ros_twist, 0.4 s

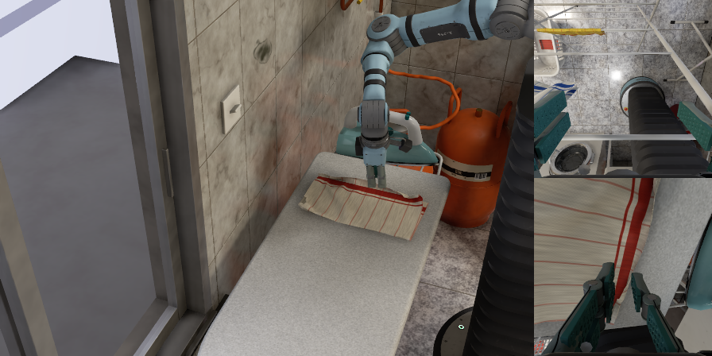R 176 -447 951, -29 3 -96, -94 -20 28, 20. L 552 212 1292, 0 0 -100, 0 -100 0, 120. Camera 1605 -141 2008, -74 -32 -59, -38 93 -2

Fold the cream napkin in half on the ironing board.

right_twist: {linear: {x: 0.052, y: 0.173, z: -0.023}, angular: {x: 0.01, y: -0.45, z: 0.20}}
right_gripper: {position: 0.020}
left_twist: {linear: {x: 0.000, y: 0.000, z: 0.000}, angular: {x: 0.00, y: 0.00, z: 0.00}}
left_gripper: {position: 0.120}
